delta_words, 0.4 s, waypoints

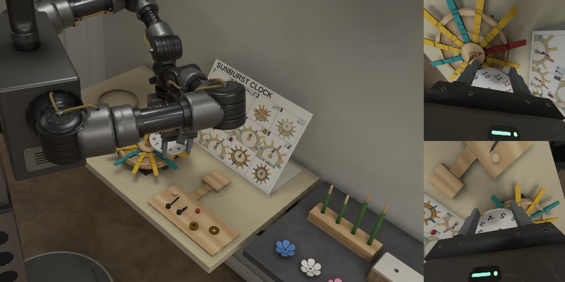R -9 1028 1191, -1 100 6, -94 1 -33, 67. L -56 1027 1321, 2 100 -6, 94 0 33, 67. Base. Camera 1138, 6 63 77, 99 -10 0

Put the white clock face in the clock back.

R left 60 up 3 away 25 tipaway 1 cw 12 tipleft 1 close 1 L left 29 up 2 away 17 tipnear 1 cw 12 close 1 B500500500
